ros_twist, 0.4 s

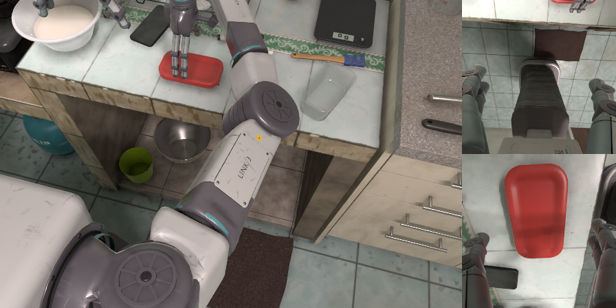R 688 -80 84, 0 0 -100, -100 0 0, 126, tips 0 -75 146, 12 73 147, -12 73 147. L 493 27 336, 0 0 -100, 0 -100 0, 126, tips 0 75 145, 12 -74 147, -12 -74 147. Camera 46 -351 775, 48 11 -87, 25 -97 1

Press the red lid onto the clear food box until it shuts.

right_twist: {linear: {x: 0.002, y: 0.000, z: -0.100}, angular: {x: 0.00, y: 0.00, z: 0.00}}
right_gripper: {position: 0.118}
right_thumb: {thumb_x: 0.000, thumb_y: 0.012, thumb_z: 0.001}
right_index: {index_x: 0.000, index_y: -0.014, index_z: -0.002}
right_middle: {middle_x: 0.000, middle_y: -0.014, middle_z: -0.002}
left_twist: {linear: {x: 0.000, y: 0.000, z: 0.000}, angular: {x: 0.00, y: 0.00, z: 0.00}}
left_gripper: {position: 0.126}
left_thumb: {thumb_x: 0.000, thumb_y: 0.000, thumb_z: 0.000}
left_index: {index_x: 0.000, index_y: 0.000, index_z: 0.000}
left_middle: {middle_x: 0.000, middle_y: 0.000, middle_z: 0.000}
